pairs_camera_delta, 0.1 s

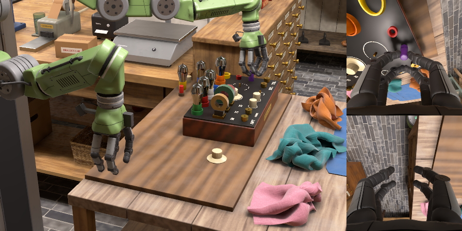R -140 109 1297, 0 90 43, 37 -40 84, 40, tips 18 -28 146, 18 28 146, -18 28 146, -18 -28 146. L 292 -153 1957, 13 95 27, 78 -27 56, 8, tips 18 11 145, 18 -13 145, -18 -4 145, -18 5 145. Base. Camera 821, 0 -90 -43

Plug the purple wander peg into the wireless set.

R: position x=+0 y=-1 z=+0 rotation rx=-0.1 ry=+0.0 rz=+0.0 grip=+1 thumb thumb_x=+0 thumb_y=+0 thumb_z=+0 index index_x=+0 index_y=+0 index_z=+0 middle middle_x=+0 middle_y=+0 middle_z=+0 ring ring_x=+0 ring_y=+0 ring_z=+0 | L: position x=+0 y=-3 z=-1 rotation rx=-0.5 ry=+0.1 rz=-0.2 grip=-8 thumb thumb_x=+1 thumb_y=-35 thumb_z=-25 index index_x=+0 index_y=+49 index_z=-39 middle middle_x=+0 middle_y=+45 middle_z=-43 ring ring_x=+0 ring_y=-45 ring_z=-42 | base forward=+0 left=+0 turn_left=+0.0
